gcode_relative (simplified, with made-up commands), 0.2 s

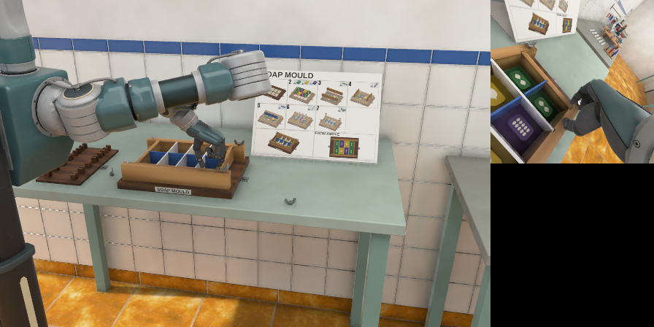R 456 -221 90, 0 0 -100, 54 -84 -1, 20, tips 15 22 124, 15 71 125, 7 44 74, -10 41 66, -21 39 60. Base. Camera -636 -881 669, 81 41 -42, 45 -89 -1

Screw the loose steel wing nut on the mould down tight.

G91 G1 X-1.6 Y-23.0 Z-0.6 A0.0 B0.0 C0.0 S16.3
M100 (thumb) -0.1 3.9 0.0
M100 (index) 0.3 -4.3 -0.4
